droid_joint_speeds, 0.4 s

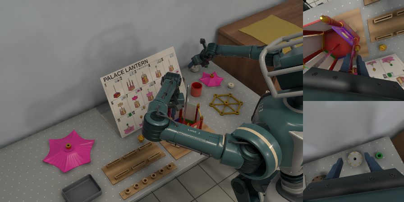R joints 81 33 -99 52 -114 47 -133, 715 -338 41, 56 -15 -81, -26 -97 -1, 66. L joints 97 32 -102 95 96 -82 23, 480 125 114, 0 0 -100, 62 78 0, 20. Torso joints 323. Base. Camera -202 918 1175, 52 -52 -68, -69 -72 2

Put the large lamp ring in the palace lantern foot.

[-0.09, -0.05, -0.01, -0.12, -0.02, -0.11, -0.01, 0.40, 0.17, -0.01, 0.02, -0.04, 0.15, -0.14, -0.08, 0.63, 0.001, 0.000, 0.000, 0.000]
